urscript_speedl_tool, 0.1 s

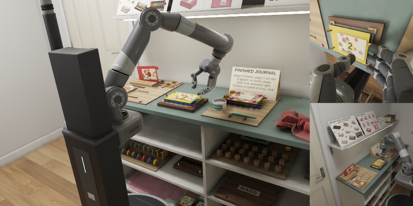R 189 506 1423, -47 86 20, 70 50 -52, 28, tips 0 -27 176, 30 25 178, 0 25 178, -30 25 178. Base. Camera 1435, -4 37 93, 99 11 0

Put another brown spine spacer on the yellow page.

speedl(in_tool([-0.021, -0.089, 0.048, -0.21, 0.37, 0.09]), a=5)
rq_move(208)
set_thumb([0.000, 0.000, 0.000])
set_index([0.000, 0.000, 0.000])
set_middle([0.000, 0.000, 0.000])
set_ring([0.000, 0.000, 0.000])
set_base([0.000, 0.000, 0.00])
